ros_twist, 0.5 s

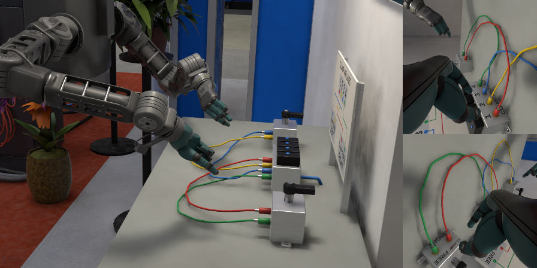R 571 -446 998, 84 -7 -54, -17 90 -39, 18, tips 15 24 124, 15 69 126, 6 44 74, -10 40 66. L 529 -54 1003, 76 6 -64, -4 100 3, 18, tips 15 -24 124, 15 -69 125, 6 -44 74, -10 -41 66. Base. Camera 816 -1644 1518, -21 92 -33, 97 24 3

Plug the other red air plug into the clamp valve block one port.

finished: true
